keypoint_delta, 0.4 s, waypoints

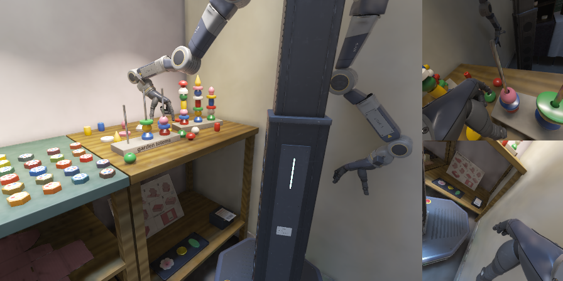R 580 466 799, 0 100 0, -62 0 78, 96, tips 15 -12 123, 21 106 124, 4 106 125, -13 107 122, -28 104 102. L -224 239 1008, 5 95 -32, -100 3 -6, 57, tips 14 3 124, 15 -96 126, 7 -43 74, -10 -41 66, -22 -39 60. Base. Camera 1172, 0 32 95, 100 -1 0

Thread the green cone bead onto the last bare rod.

R500500500 L591542522499500504490501493t500500500i500500500m500500500r500500500l500500500 B500500500
